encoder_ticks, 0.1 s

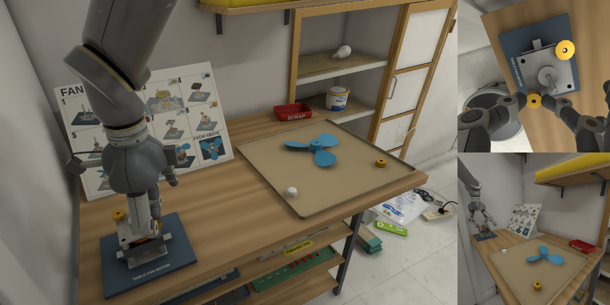R joints -56 60 -16 79 6 51 39, 513 461 112, 1 0 -100, 95 -32 1, 20, tips 0 -22 175, 30 107 170, 0 21 177, -30 107 170. Torso joints 903. Base. Camera 117 463 488, 78 -32 -55, -41 -91 -5
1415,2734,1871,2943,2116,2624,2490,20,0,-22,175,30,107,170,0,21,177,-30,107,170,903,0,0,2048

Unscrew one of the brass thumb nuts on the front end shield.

1452,2727,1926,2941,2051,2618,2307,5,0,-9,170,30,100,174,0,0,169,-30,100,175,903,0,0,2048
